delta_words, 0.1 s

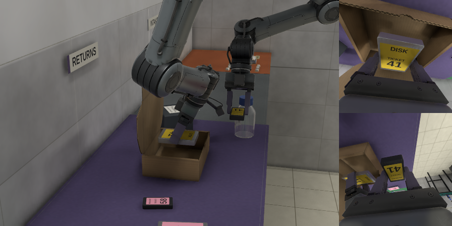R 223 478 1367, -9 90 -42, 98 0 -21, 46. L 23 538 1316, -41 91 9, -21 0 -98, 83. Base. Camera 640, 0 33 94, 100 0 0

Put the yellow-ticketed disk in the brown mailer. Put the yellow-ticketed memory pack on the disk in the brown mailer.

R right 0 close 10 L down 17 close 10 B500500500
